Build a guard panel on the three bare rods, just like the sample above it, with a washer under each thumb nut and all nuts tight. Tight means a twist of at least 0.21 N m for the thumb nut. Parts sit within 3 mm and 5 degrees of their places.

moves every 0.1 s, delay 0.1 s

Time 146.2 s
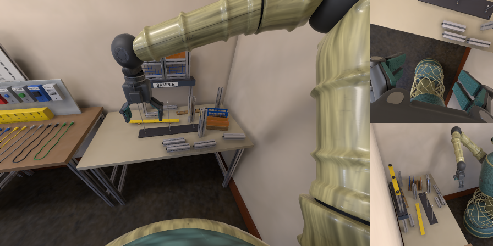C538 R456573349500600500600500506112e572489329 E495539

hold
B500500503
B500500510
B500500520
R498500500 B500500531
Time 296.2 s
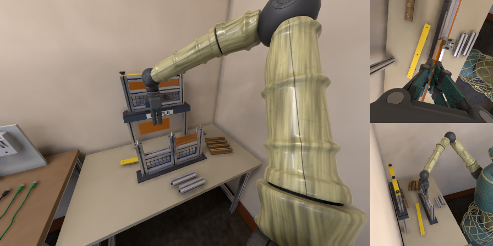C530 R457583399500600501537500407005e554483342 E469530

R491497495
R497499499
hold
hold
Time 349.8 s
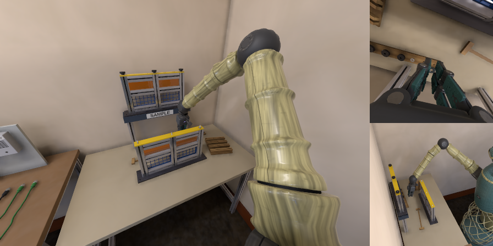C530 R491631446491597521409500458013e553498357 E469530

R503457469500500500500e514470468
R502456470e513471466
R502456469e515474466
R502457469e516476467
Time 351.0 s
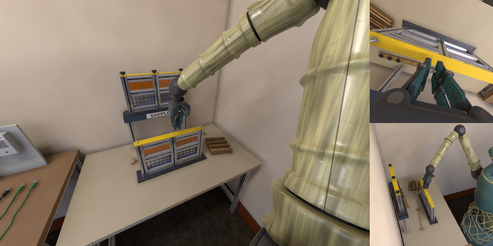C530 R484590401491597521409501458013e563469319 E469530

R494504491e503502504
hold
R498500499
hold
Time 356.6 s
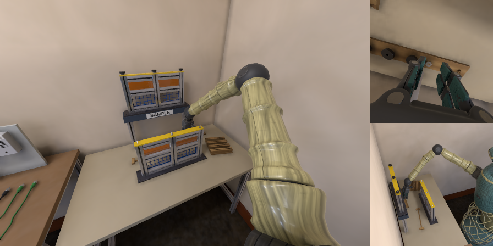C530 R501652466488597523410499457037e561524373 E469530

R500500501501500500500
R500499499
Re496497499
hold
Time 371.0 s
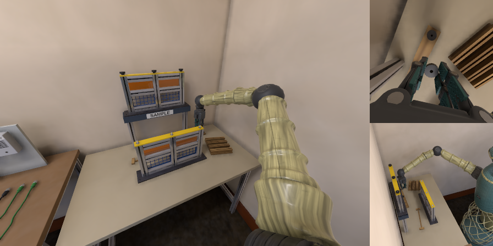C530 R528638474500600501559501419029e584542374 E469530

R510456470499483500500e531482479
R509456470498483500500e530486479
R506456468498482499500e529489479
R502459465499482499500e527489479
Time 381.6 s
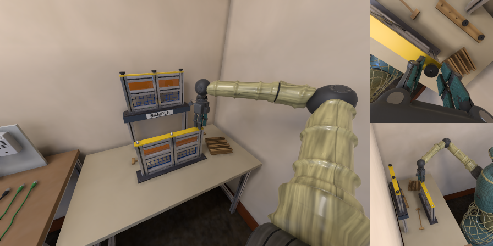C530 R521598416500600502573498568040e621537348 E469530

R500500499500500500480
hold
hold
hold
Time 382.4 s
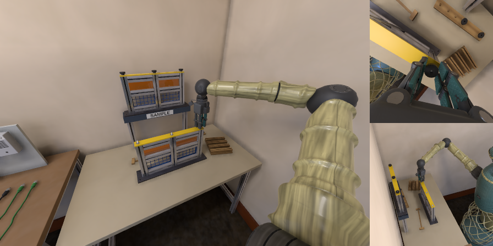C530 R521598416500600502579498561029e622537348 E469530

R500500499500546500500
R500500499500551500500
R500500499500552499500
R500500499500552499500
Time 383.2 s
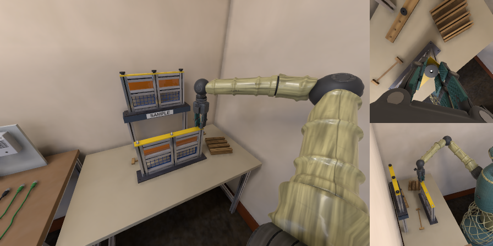C530 R521598416502600499569498427029e618528347 E469530

R500499499500552500500
R500499499500552500500
R500499499500552500500
R499499498500552499500
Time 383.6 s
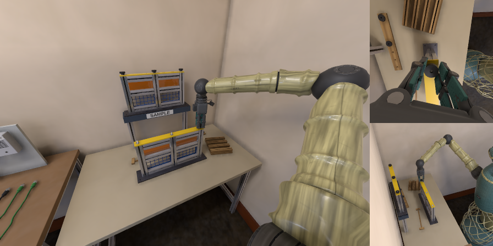C530 R521598416501600498506498400029e615522345 E469530

R499499498500552499500
R499499498500552500500
R499499498500552500500
R498499498499552500500e487476492
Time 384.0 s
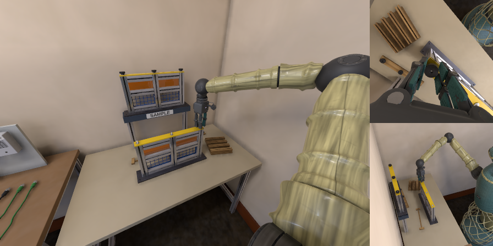C530 R521598416499600498426498433029e613515342 E469530

R498499499499552500500
R498499499500552500500
R498499499500552500500
R498499499500552500500
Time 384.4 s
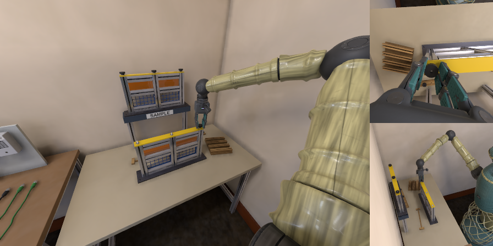C530 R521598416498600499400498495029e607505339 E469530

R498499499500552500500
R498499499500552500500
R498499499500552500500e467468487
R498499499500553500500
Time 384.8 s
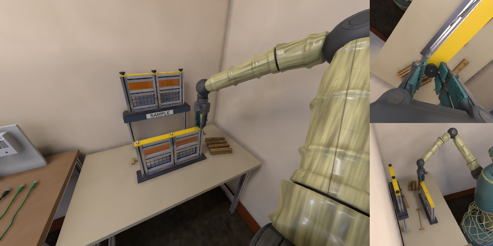C530 R521599416497600501426498568029e597493334 E469530

R498499499500550499500
R498498499500538499500
R498498499500524500500
R498498499500512500500
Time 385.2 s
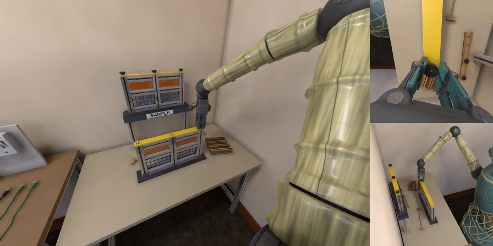C530 R521599416498600502488498599029e583482329 E469530

hold
hold
R498498499500500500515
R498499499500500500511
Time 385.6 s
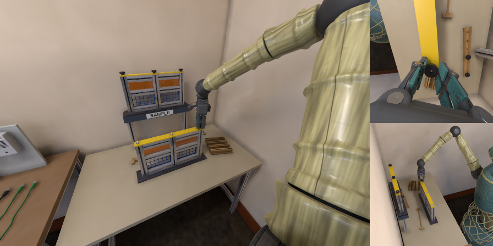C530 R521599416499600502500498600029e580480328 E469530

hold
R500499499
R501500500500498500500
R500500500500491500500
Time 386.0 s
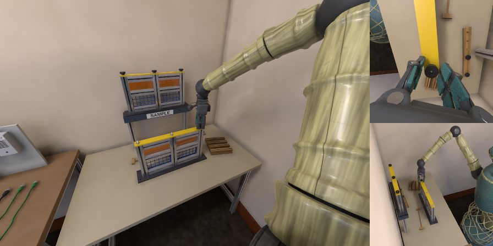C530 R521598416499600502500498600040e580480328 E469530

R499499500500482500500
R500499500500467500500
R500500500500454500500
R500501500500449500500
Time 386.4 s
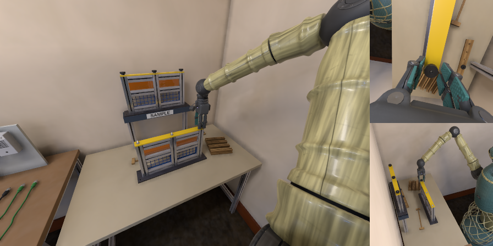C530 R521598416498600502463498593040e587484330 E469530

R500500500500448500500
R499499499500448500500
R499500499500448500500
R499501499500448500500
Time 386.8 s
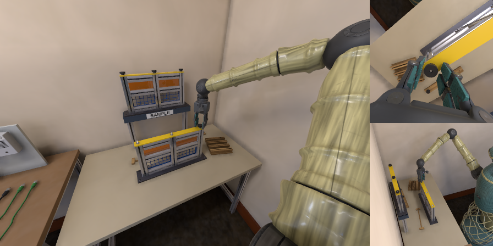C530 R521598416497600500408498538040e601498335 E469530

R500501499500448500500
R500500499500448500500
R499500499500448500500
R499500500500448500500
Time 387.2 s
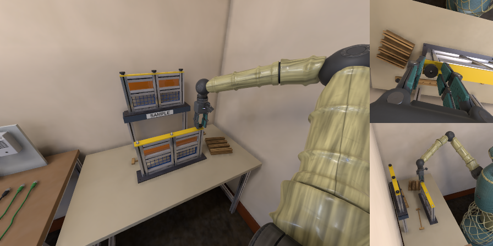C530 R521598416498600498408498461040e610510340 E469530

R500500500500448499500
R500499499500448500500
R499499499500448500500
R499500500500448500500
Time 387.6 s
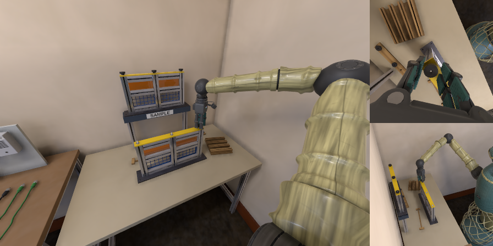C530 R521598416500600498454498411040e614519343 E469530

R499500499500448500500
R500500499500449500500
R500500499500448500500
R499500500500448499500
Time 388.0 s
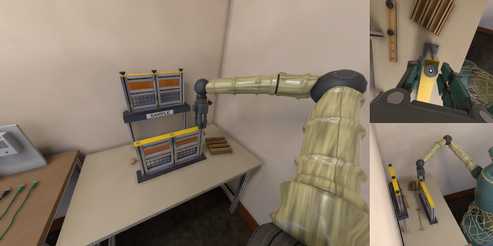C530 R521598416502600499540498409040e617526346 E469530

R499499500500448499500
R499500499500447500500
R500500499500448500500
R500500500500448500500
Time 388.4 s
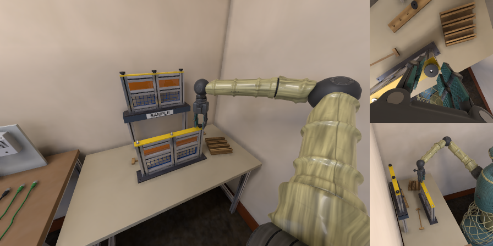C530 R521598416502600501594498465040e619531347 E469530

R499500500500449500500
R499499500500448500500
R500499499500450500500
R500500499500462500500
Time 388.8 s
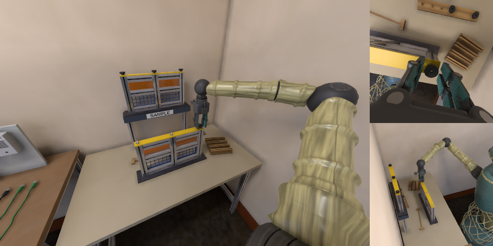C530 R521598416501600502591498541040e621536348 E469530

R499500500500475500500
R499499500500488500500
hold
hold
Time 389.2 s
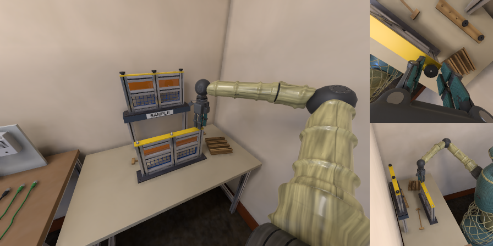C530 R521598416500600502573498568040e622538348 E469530

R499500499500500500480
hold
hold
hold
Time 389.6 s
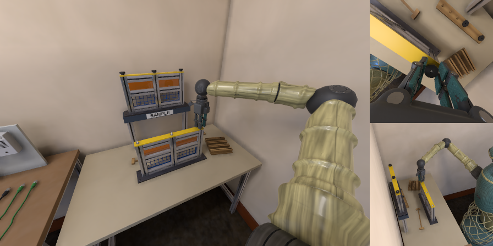C530 R521599416500600502573498568029e622538348 E469530

R500499499500501500500
R500499499500508500500
R500499499500518500500
R500499499500533500500
R500499499500546500500
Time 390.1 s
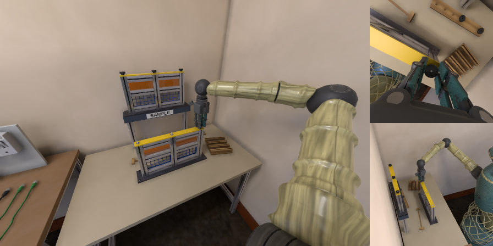C530 R521599416501600502585498552028e621537348 E469530

R500499499500551500500
R500499499500552500500
R500499499500552500500
R500499499500552500500
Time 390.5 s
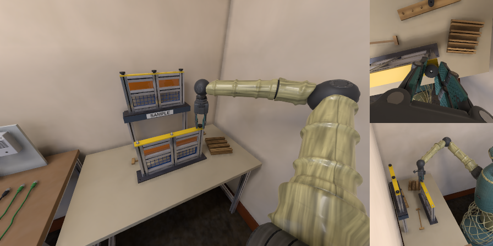C530 R521599416502600501598498479028e620533347 E469530

R500499499500553500500e494486497
R500499499500553500500
R500499499500552500500
R500499499500552500500
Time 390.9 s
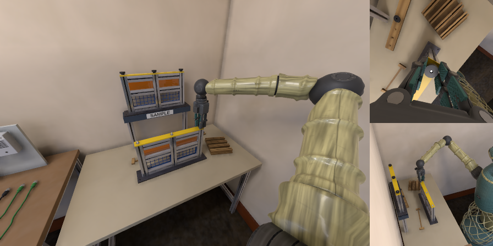C530 R521599416502600499553498415028e617528346 E469530

R499499499500552500500
R499499499500552500500
R499499498500552500500
R499499499500552500500e492481493
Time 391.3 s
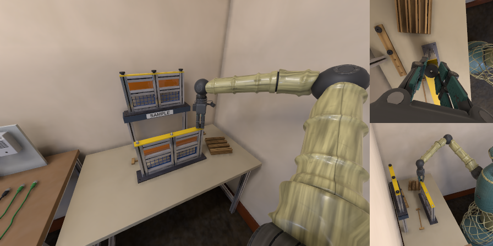C530 R521599416501600498486498401028e615522345 E469530

R499499499500552500500
R498499499500552500500
R498499499500552500500
R498499499500552500500
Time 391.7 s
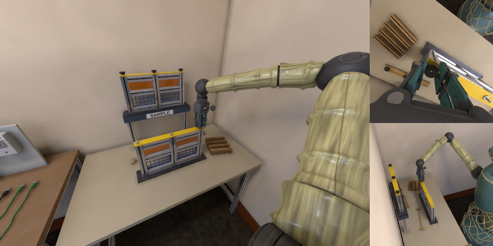C530 R521599416499600498420498440028e612514342 E469530

R498499499500552500500
R498499499500552500500
R498499499500553500500e480471489
R498498499500553500500
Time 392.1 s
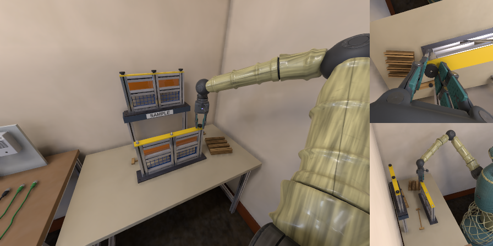C530 R521599416498600499403498525028e606504338 E469530

R498498499500552500500
R498498499500551500500
R498498499500552500500
R499498499500551500500e463469487
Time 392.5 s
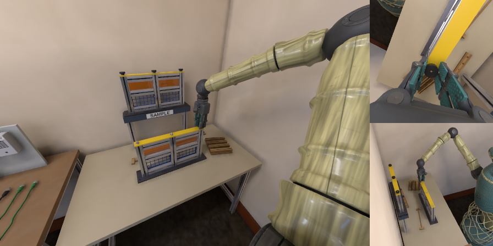C530 R521599416497600501441498581028e596492333 E469530

R499498499500538499500
R499498499500525499500
R499498499500512500500
hold
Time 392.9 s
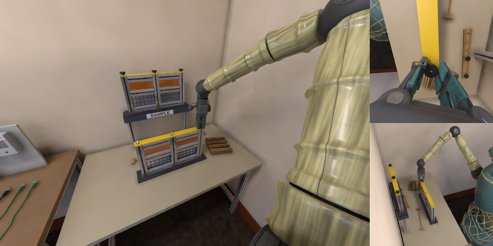C530 R522599416498600502498498600028e583482329 E469530

hold
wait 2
R499498499500500500515
R499498499500500500512
hold
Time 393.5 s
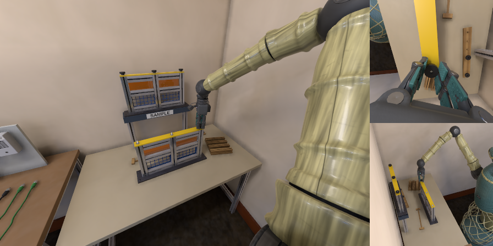C530 R521599416498600502499498600029e582481329 E469530

hold
R500500500500496500500
R500501500500488500500
R500500500500475500500
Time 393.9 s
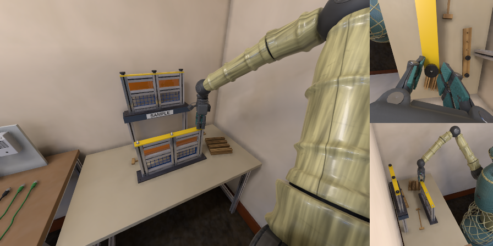C530 R521599416498600502497498600040e583482329 E469530

R500500499500460500500
R499500500500451500500
R500500500500448500500
R500500500500448500500
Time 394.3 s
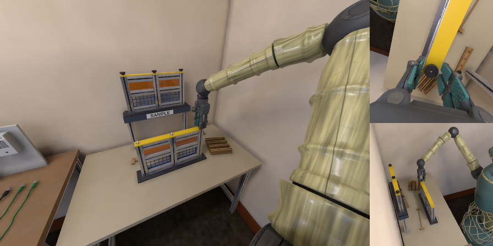C530 R521599416498600502454498589040e595491333 E469530

R499500499500448500500
R499500499500448500500
R499501499500448500500
R500500499500448500500
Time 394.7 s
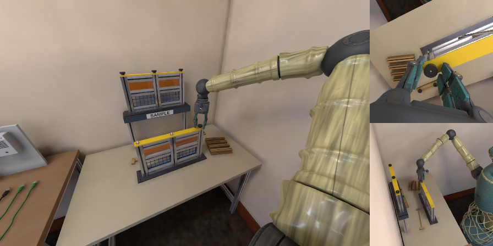C530 R521599416497600499402498519040e606504338 E469530

R500500499500448500500
R500500500500448500500
R499500500500448499500
R499500499500448500500
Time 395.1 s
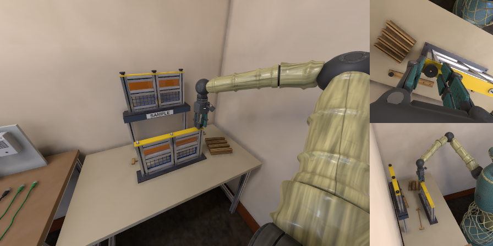C530 R521599416498600498412498452040e612515342 E469530

R499500499500448500500
R500500499500449500500
R500500499500448500500
R499499500500447500500
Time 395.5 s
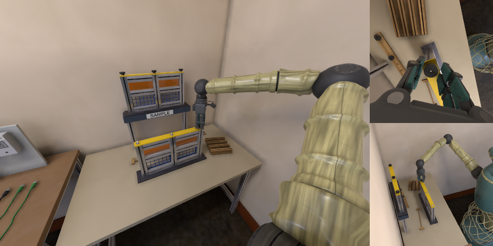C530 R521599416501600498482498402040e615522345 E469530

R499499500500448500500
R499500500500448500500
R500500499500448500500
R500500499500448500500
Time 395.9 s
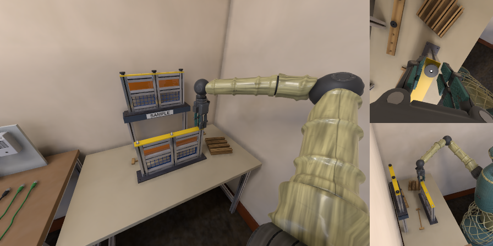C530 R521599416502600499549498413040e618528347 E469530

R500499499500448500500
R499499500500448500500
R499500500500448500500
R499500500500448500500
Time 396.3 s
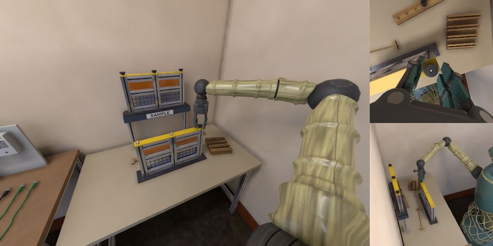C530 R521599416502600501599498484040e620533348 E469530

R500500499500448500500
R500499499500455500500
R500499500501468500500
R499500500501482500500
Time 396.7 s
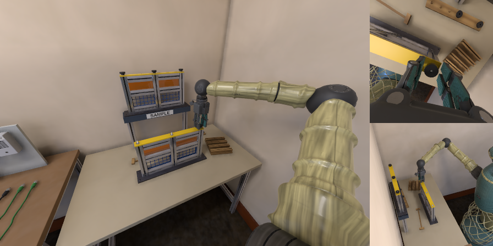C530 R521599416501600502587498549040e621538348 E469530

R499500499
hold
hold
R499500499500500500479
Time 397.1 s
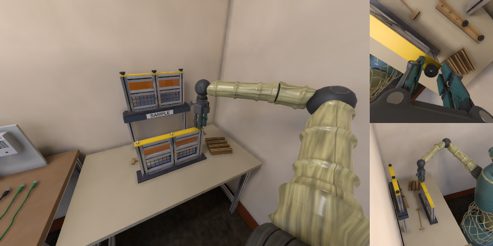C530 R521599416500600503573498568040e622538348 E469530

hold
hold
hold
R500499500500504500500
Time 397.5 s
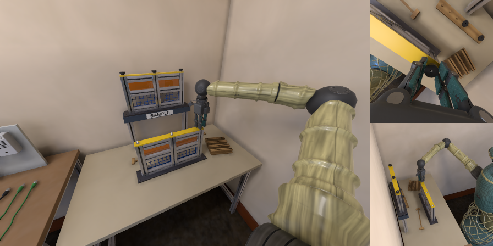C530 R521599416500600503573498568029e622538348 E469530

R500499500500512500500
R500499499500525500500
R500499499500540500500
R500499499500549500500
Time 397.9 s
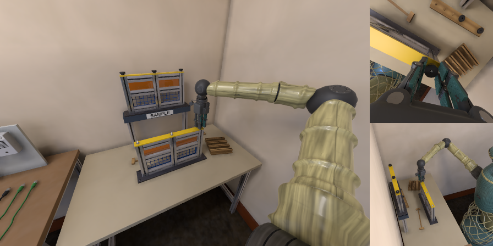C530 R521599416501600503585498552029e622537348 E469530

R500499499499553500500
R500499499499553500500
R500499499500552500500
R500499499500552500500
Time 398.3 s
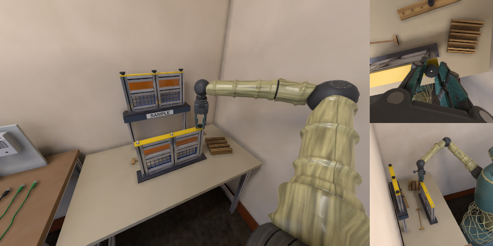C530 R521599416502600501598498478029e620533348 E469530

R500499499500553500500
R500499499500552500500e494485496
R500499499500553500500
R500499499500552500500
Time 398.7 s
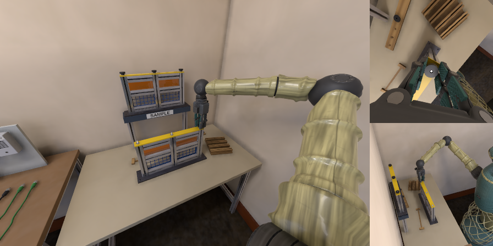C530 R521599416502600499553498415029e617528346 E469530

R500499499500552500500
R500499499500552500500
R499499498500553500500
R499499498500553500500
